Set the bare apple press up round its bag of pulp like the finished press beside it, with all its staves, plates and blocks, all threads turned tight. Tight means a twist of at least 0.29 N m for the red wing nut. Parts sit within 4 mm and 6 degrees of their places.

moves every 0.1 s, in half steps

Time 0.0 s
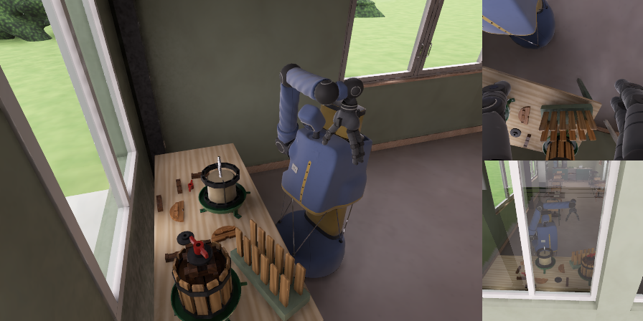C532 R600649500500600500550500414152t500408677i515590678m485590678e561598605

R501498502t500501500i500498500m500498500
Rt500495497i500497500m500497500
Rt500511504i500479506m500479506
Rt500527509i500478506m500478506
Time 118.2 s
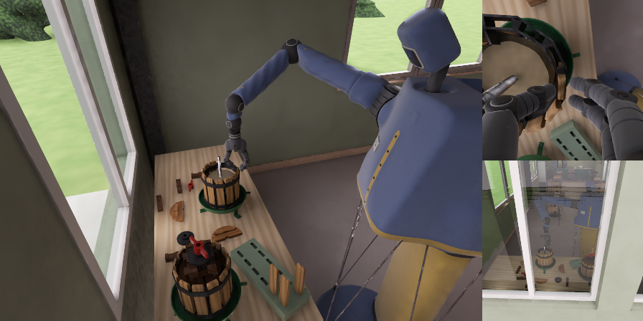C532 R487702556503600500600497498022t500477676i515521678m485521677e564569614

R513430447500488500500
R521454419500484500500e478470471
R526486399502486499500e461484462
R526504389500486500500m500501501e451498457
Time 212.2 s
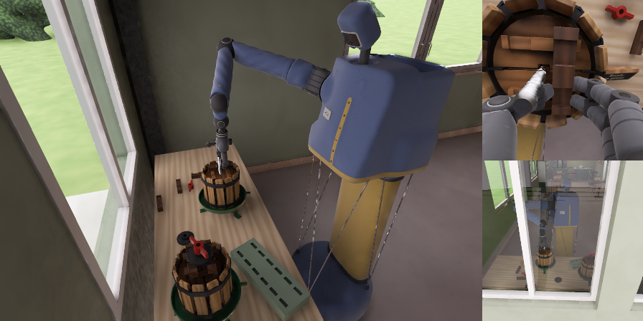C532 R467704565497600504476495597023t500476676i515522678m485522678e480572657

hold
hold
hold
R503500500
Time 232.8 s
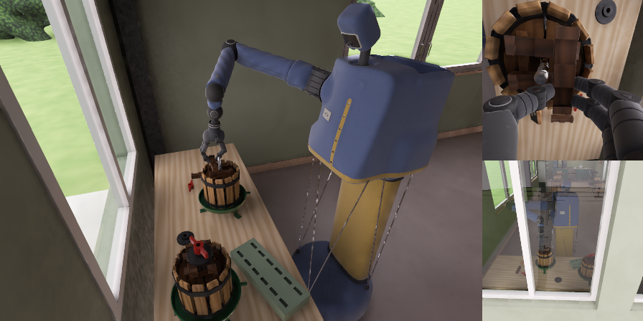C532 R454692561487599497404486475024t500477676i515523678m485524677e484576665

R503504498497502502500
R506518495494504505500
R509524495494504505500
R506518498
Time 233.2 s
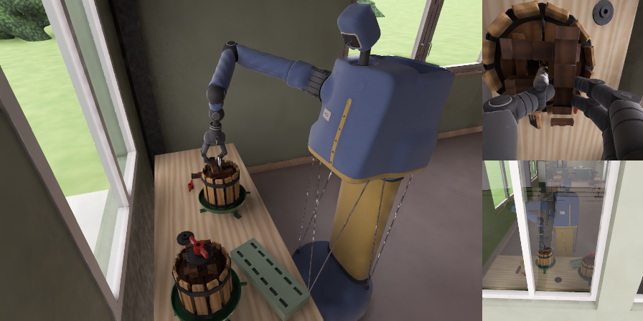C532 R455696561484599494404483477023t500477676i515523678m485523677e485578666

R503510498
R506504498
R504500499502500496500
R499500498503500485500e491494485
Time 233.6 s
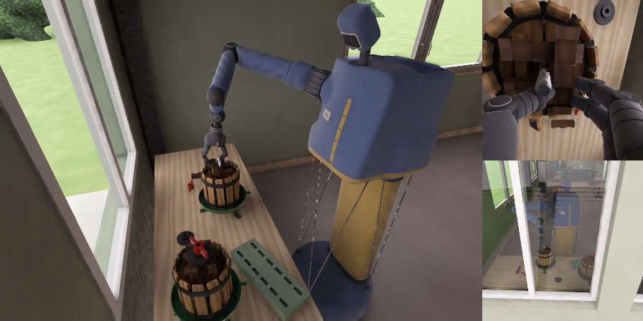C532 R455698561485599494404484477023t500477676i515523678m485523677e485579666

R495502496504498479500
R495502496504498482500
R499502498503498490500
R502498499
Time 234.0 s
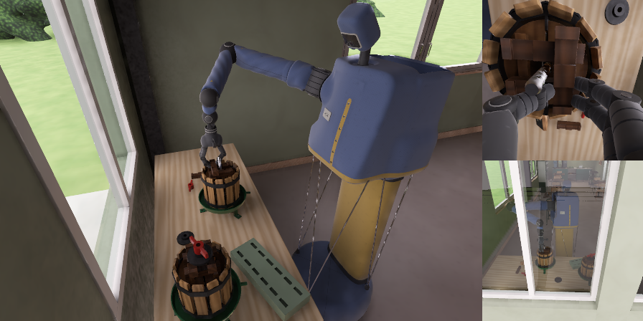C532 R454699560497600497403496476023t500477676i515523677m485523677e482578662

hold
hold
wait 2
Rt500513495i500489496m500489496
R503496498t500500501i500499500m500499500
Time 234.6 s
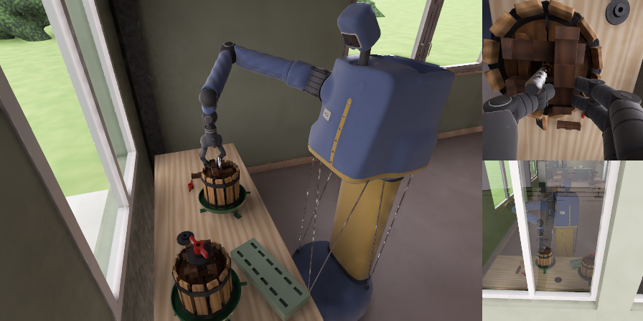C532 R454698560497600497403496476024t500477676i515523678m485524677e482578662

Rt500499500i500501500m500501500
R502496499t500498500i500502500m500502500
R502494499t500497499i500503500m500503500
R503488498t500493500i500506500m500506500
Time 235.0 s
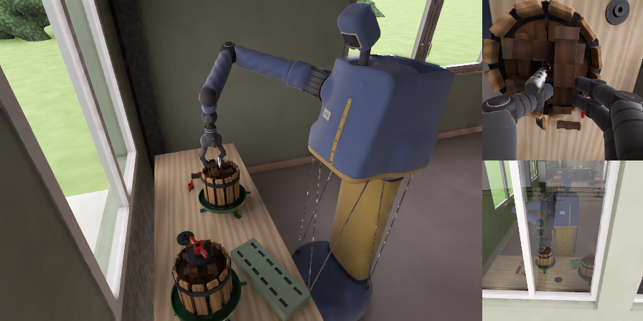C532 R454698560497600497403496476030t500474676i515526678m485526677e482578662

R503472498500498500500t500493500
R503454500500494500500m500503500
R499438508501482502500e518476517
R496436521503470500500e522470519
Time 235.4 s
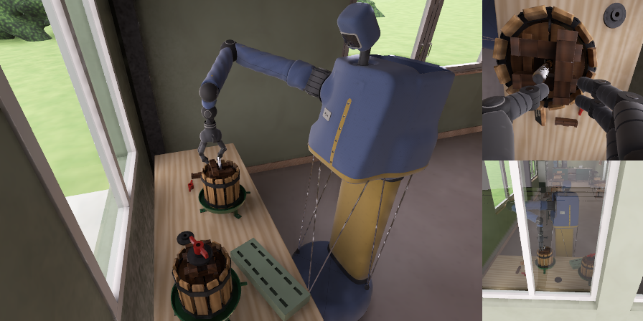C532 R454690561497600497405496470041t500467676i515531678m485531678e484575664

R490458536503464500500
R485490552502464499500
R478524570502464499500
R471544580503464500500e532534551
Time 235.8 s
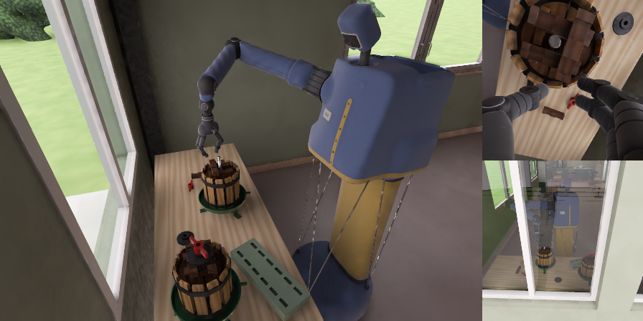C532 R450687572498600497416497446042t500467676i515531678m485531678e490575671

R471558583503464500500e530534545
R473560584503466500500e530534542
R475558582501466502500e530538540
R473556584501466502500e530536540
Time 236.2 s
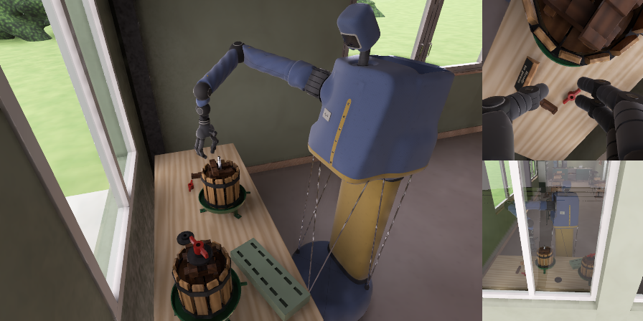C532 R444700589499600498432498427042t500467676i515531678m485531678e496581680

R472558585501464502500e528534536
R472558585502464503500e524530527
R472560585504466502500
R472556582503466500500
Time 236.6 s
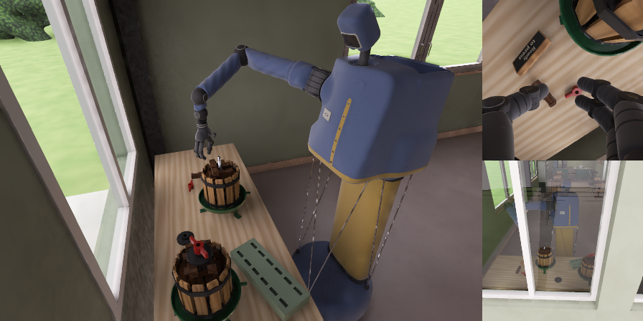C532 R437713607499600499453499412042t500467676i515531678m485531678e501587687

R474558581501466502500
R475562582501464502500
R476566577501464502500e505520506
R477572568501462502500e497518500
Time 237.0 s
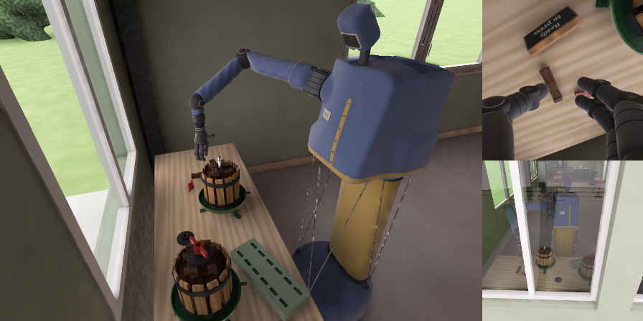C532 R431727624500600499476499403042t500467676i515531678m485531678e504593690

R481580555501462502500e490522493
R487588545501462502500e482526486
R492594532501464502500e472530476
R496594521501466502500e468532472
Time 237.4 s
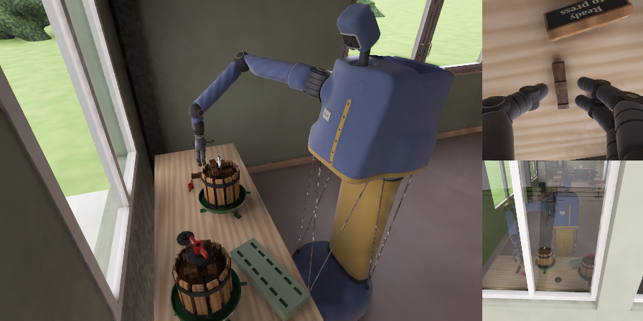C532 R427745635501600500503500400042t500467676i515531678m485531678e500597687

R499580508500474503500e476540478
R501554502500486503500e488540491
R503526500500494503500e495526496
R506508498e499516498
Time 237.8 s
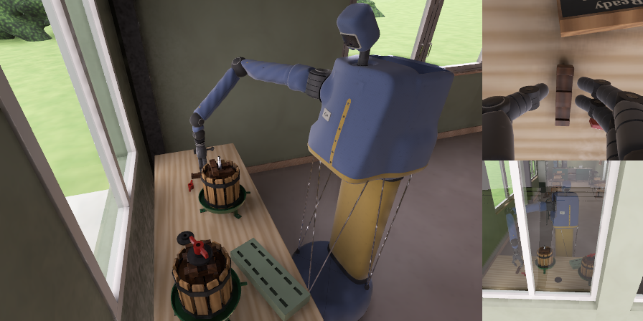C532 R427759636501600500516500401042t500467676i515531678m485531678e497603684

hold
hold
R499512496t500503500i500496500m500497500
R496526495t500504500i500495500m500496500e490536490
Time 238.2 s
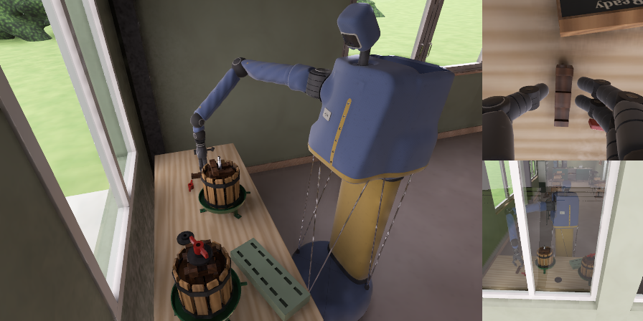C532 R427759636500600500516500401041t500468676i515531678m485531678e497604684

R496534495500498500500e495550494
R496532498t500504500i500495500m500496500e499544496
R499518498t500504500i500495500m500496500e495526494
Ri500495500m500496500
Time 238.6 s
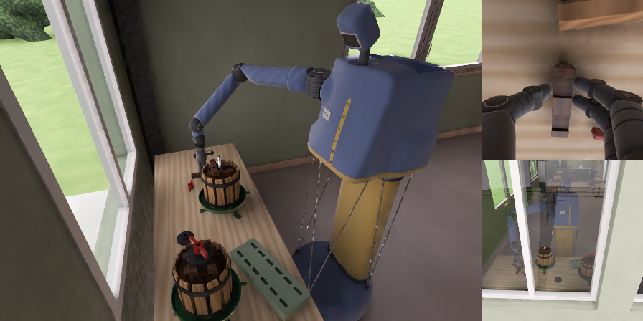C532 R425766635500600500517500402030t500473676i515525678m485526678e497612683

Rt500504500i500495500m500496500
Rt500499500i500501500m500496500
Rt500504499i500496499m500498500
Rt500515495i500488496m500490497
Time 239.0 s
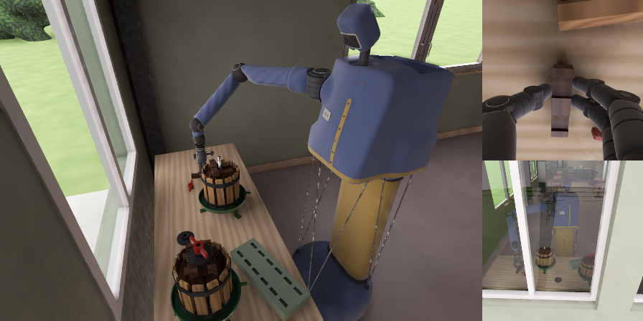C532 R425766635500600500517500402028t500473676i515523678m485523678e497612683

Rt500526489i500480492m500483493
Rt500528488i500478491m500479492
Ri500477491m500478492
R503492498
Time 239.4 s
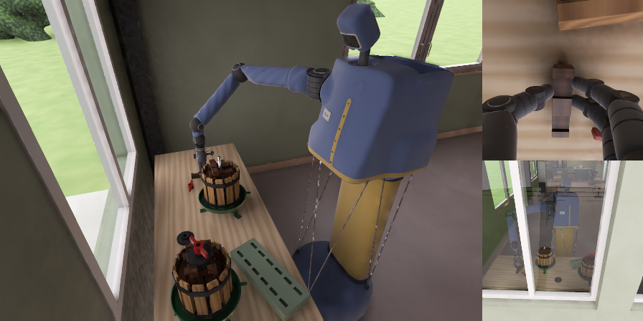C532 R425766635500600500517500402024t500476676i515522678m485522678e497612683

R503476498500498500500
R502452499500492500500
R503422498501482502500
R505400494501472502500
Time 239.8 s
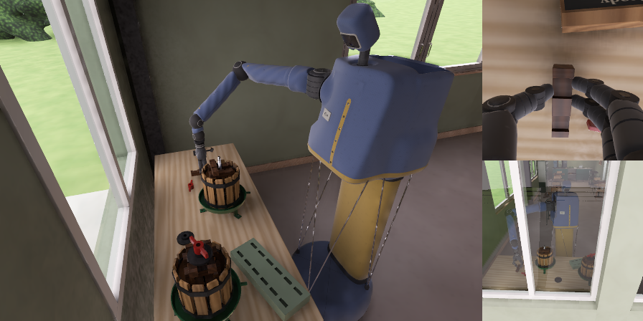C532 R426758635500600500524500403024t500476676i515522678m485522678e500608687

R507388490500468500500
R509386485500466500500
R513388480500464500500
R516390475500462500500
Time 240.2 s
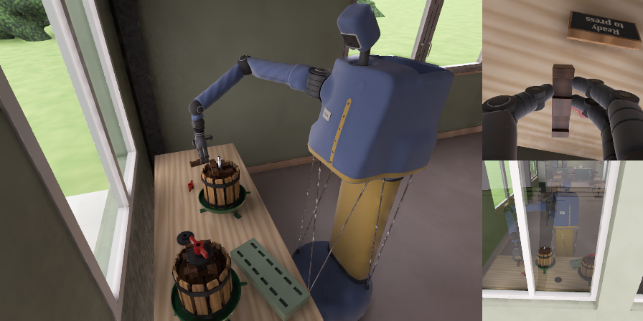C532 R427735633498600499546500411024t500476676i515522678m485522678e507602693

R520390470500462500500
R523394465502462499500e512472509
R525396458501462502500e509468505
R529398452501462502500e505474504
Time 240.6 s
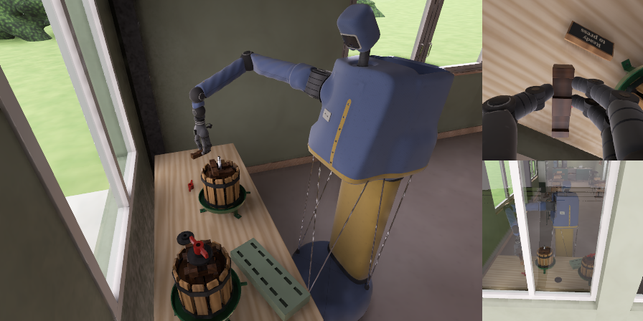C532 R431714626497600499568501427024t500476676i515522678m485522678e511596696

R534400446501462502500e503476500
R536406442501462502500
R539412440501462502500
R541414436501462502500
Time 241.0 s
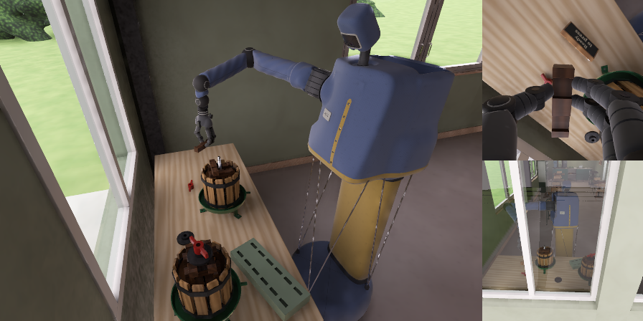C532 R439694615495600499585504448024t500476676i515522678m485522678e512592696

R544420429501462502500
R548422425500462503500e488460484
R549426422500464503500e487452483
R550432421501466504500e483446475
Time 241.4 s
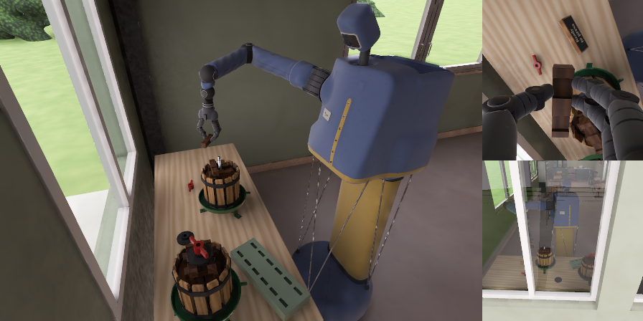C532 R448679601492600498596507473024t500476676i515522678m485522678e509584693

R553438419502466503500e477452470
R554440416502466503500e474458470
R555444415501466504500e473460465
R557452413501466504500e472454461
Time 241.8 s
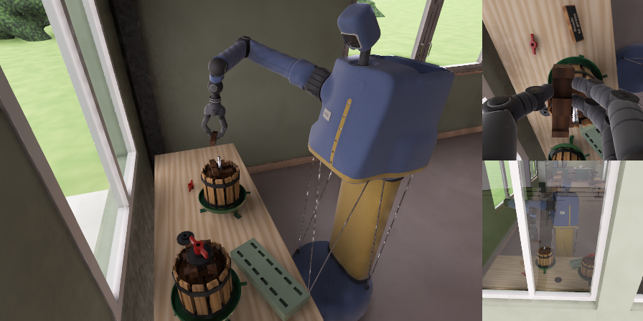C532 R458667584489599498599511497024t500476676i515522678m485522678e504573686

R556472412502464503500e471438452
R554500416502464503500e473424442
R541544436501472502500e472458451
R528580458501480502500e467508470
